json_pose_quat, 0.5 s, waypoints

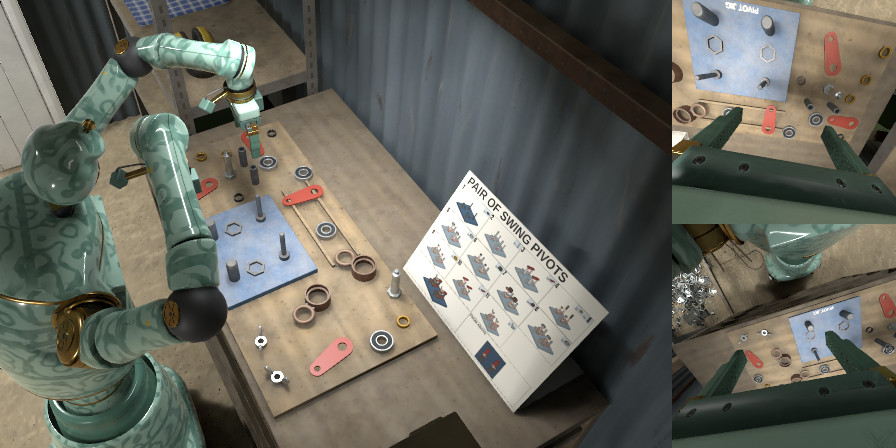R 319 -141 349, 0 0 -100, 0 100 0, 110. L 529 148 254, 0 0 -100, 0 100 0, 110. Base. Camera 271 -968 1233, 26 60 -75, 91 -41 -1
{"right": {"position": [0.319, -0.141, 0.349], "rotation": [0.001, 0.000, -1.000, 0.000], "gripper": 0.110}, "left": {"position": [0.529, 0.148, 0.254], "rotation": [0.000, 0.000, -1.000, 0.000], "gripper": 0.110}, "base": [0.000, 0.000, 0.000]}

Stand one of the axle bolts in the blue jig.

{"base": [0.030, -0.014, 0.032]}
